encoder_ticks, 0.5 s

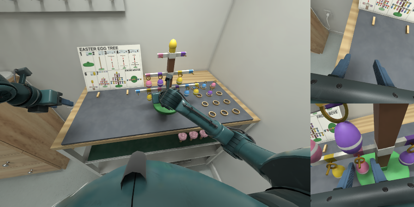R joints 37 23 -47 116 3 -86 50, 543 -100 971, 81 3 -58, 3 -100 0, 38. L joints 68 78 -63 122 65 -72 45, 479 339 1026, 57 0 -82, -1 -100 0, 56. Torso joints 408. Base. Camera 110 -12 1339, 71 -10 -70, -14 -99 0
2466,2312,1515,3368,2082,1073,2616,38,2823,2934,1331,3438,2791,1229,2561,56,408,0,0,2048

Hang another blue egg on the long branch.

2437,2329,1514,3452,2069,1019,2626,38,2823,2934,1331,3437,2791,1229,2561,56,408,0,0,2048
